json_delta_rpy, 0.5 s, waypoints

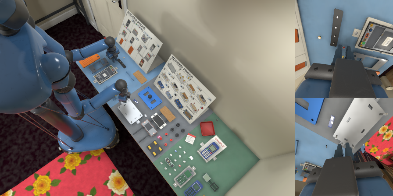R 366 -265 91, -1 0 -100, -71 -70 1, 13. L 514 96 36, -1 0 -100, -100 -7 1, 16. Base. Camera 147 -804 1407, 25 32 -92, 79 -61 0

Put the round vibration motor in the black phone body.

{"right": {"position": {"x": 0.1, "y": 0.1, "z": 0.1}}, "left": {"position": {"x": -1.6, "y": -0.3, "z": -21.5}, "rotation": {"roll": -0.5, "pitch": -0.4, "yaw": 0.0}}, "base": {"forward": 0.0, "left": -0.1, "turn_left": 0.0}}
